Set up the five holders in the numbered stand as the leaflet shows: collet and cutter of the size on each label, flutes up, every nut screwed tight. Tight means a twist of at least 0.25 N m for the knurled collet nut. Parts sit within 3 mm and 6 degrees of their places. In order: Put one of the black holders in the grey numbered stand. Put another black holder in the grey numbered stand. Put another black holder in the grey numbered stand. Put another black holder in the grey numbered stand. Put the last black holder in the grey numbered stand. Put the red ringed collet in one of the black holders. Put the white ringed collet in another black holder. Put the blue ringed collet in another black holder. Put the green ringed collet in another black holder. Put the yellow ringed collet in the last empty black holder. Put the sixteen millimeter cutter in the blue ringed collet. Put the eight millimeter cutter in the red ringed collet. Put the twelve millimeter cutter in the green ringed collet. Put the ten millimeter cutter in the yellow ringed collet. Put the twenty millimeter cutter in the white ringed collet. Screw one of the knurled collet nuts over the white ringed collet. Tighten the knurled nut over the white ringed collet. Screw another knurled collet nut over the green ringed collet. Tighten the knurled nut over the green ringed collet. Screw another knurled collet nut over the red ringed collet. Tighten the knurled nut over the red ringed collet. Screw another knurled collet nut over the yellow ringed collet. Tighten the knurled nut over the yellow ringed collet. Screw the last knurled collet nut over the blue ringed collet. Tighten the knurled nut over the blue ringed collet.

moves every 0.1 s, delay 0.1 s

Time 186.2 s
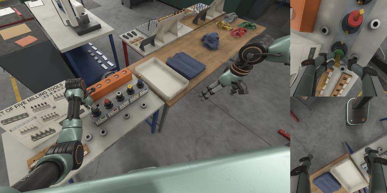C555 R584612332500600500401500484126t500425646i512574647m488574647e626517274 L413671347496600504587505451019t500519645i512482646m488482646e429617267

L500477499t500499500i500501500m500501500
L499469499t500495499i500504499m500504499
L495469496t500498500i500502500m500502500
L489476490t500501500i500500501m500500501
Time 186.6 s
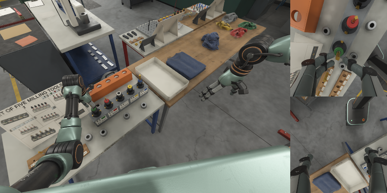C555 R584612332500600500401500484126t500425646i512574647m488574647e626517274 L413662347496600504587505451017t500517645i512483646m488483646e429617267

L481488483499500499500t500502501i500499501
L473501477m500499500
L467512472
L462516467
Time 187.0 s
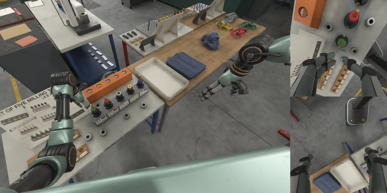C555 R584612332500600500401500484126t500425646i512574647m488574647e626517274 L406657342497600503587504451017t500518645i512483647m488483647e422618263

L460517465500500499500
L459517465
L459517465499500499500
L459518464
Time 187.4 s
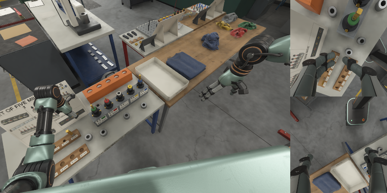C555 R584612332500600500401500484126t500425646i512574647m488574647e626517274 L391664328498600503587504451018t500518646i512483647m488483646e408618249

L459518465
L460517465
L460517465
L460517465499500499500
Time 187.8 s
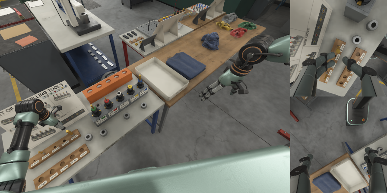C555 R584612332500600500401500484126t500425646i512574647m488574647e626517275 L374671314498600502587503451018t500518646i512483647m488483646e394613235

L459517464
L460517465
L462517466
L464515468
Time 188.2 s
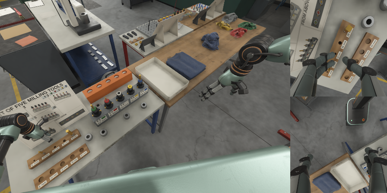C555 R584612332500600500401500484126t500425646i512574647m488574647e626516275 L355680298499600501587501451018t500518646i512483647m488483646e382604224

L468513472500500500500
L472511476
L480511481
L485512486499500500500
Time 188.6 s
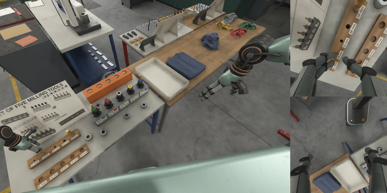C555 R584612332500600500401500484126t500425646i512574647m488574647e626516275 L343685288500600501587501451018t500518646i512483647m488483646e380601221

L491512491
L496510496
L500505498
L501502499
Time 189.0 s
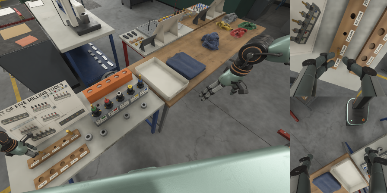C555 R584612332500600500401500484126t500425646i512574647m488574647e626516275 L339690284500600500587500451018t500518646i512483647m488483646e381602223

hold
hold
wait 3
L501499500
hold
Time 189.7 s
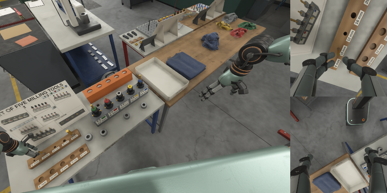C555 R584612332500600500401500484126t500425646i512574647m488574647e626516275 L339691284500600500587500451018t500518646i512483647m488483646e381602223

L501498499
hold
hold
hold
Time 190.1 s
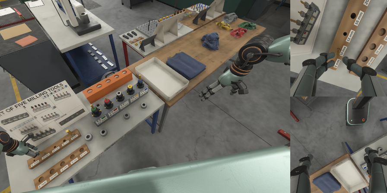C555 R584612332500600500401500484126t500425646i512574647m488574647e626516275 L339691284500600500587500451018t500518646i512483647m488483646e381602223

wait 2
L501507499
L501515499
L501519498
L501518499t500496500i500505500m500504500
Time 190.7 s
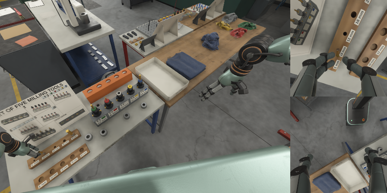C555 R584612332500600500401500484126t500425646i512574647m488574647e626516275 L339694284500600500587500451018t500518646i512483647m488483646e382604225

L500515499t500495500i500506500m500505500
L500509500t500495500i500506500
L500503499t500495500i500506499m500505500
Lt500495500i500506499m500505500
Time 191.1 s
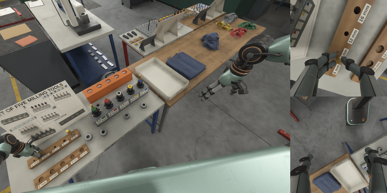C555 R584612332500600500401500484126t500425646i512574647m488574647e626516275 L339701284500600500587500451008t500513646i512489647m488488646e385606229

Lt500495500i500503500m500505500
Lt500500499i500501500m500505500
Lt500498499i500503499m500501500
Lt500493497i500507497m500503498
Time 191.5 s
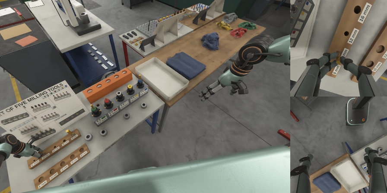C555 R584612332500600500401500484126t500425646i512574647m488574647e626516275 L339701284500600500587500451003t500511646i512489648m488493647e385606229

Lt500488495i500510496m500505497
Lt500486494i500512495m500508496
Li500513494m500506497
L501499499t500489495
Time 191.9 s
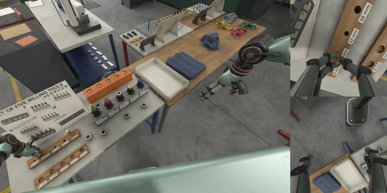C555 R584612332500600500401500484126t500425646i512574647m488574647e626516275 L339701284500600500587500451000t500508645i512490647m488497644e385606229

L501498499i500514494m500503499
L500491499
L500481499
L503472500
